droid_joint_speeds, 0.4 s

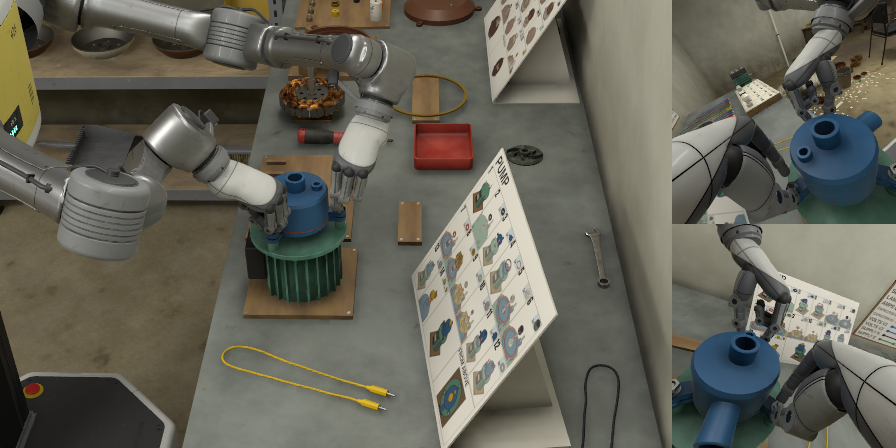R joints 79 57 -98 138 30 -82 132, 556 -114 170, 10 20 -97, 95 -31 4, 0, tips 17 39 134, 17 62 135, 7 48 70, -11 45 62. L joints 71 16 -40 62 94 -90 -44, 667 -51 180, -22 1 -98, 20 98 -3, 9, tips 16 -32 134, 17 -68 135, 6 -47 80, -11 -44 71. Torso joints 728. Base. Camera 798 -1569 1246, -7 80 -59, 100 6 -4

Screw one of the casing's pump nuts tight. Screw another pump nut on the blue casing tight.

[0.00, -0.01, 0.01, 0.00, 0.02, -0.02, 0.02, 1.00, -0.012, -0.080, 0.038, -0.014, 0.073, 0.038, 0.000, 0.000, 0.000, 0.000, 0.000, 0.000, 0.00, 0.00, 0.00, 0.00, 0.00, 0.00, 0.00, 0.91, 0.000, 0.000, 0.000, 0.000, 0.000, 0.000, 0.000, 0.000, 0.000, 0.000, 0.000, 0.000, 0.000, 0.000, 0.000, 0.000]
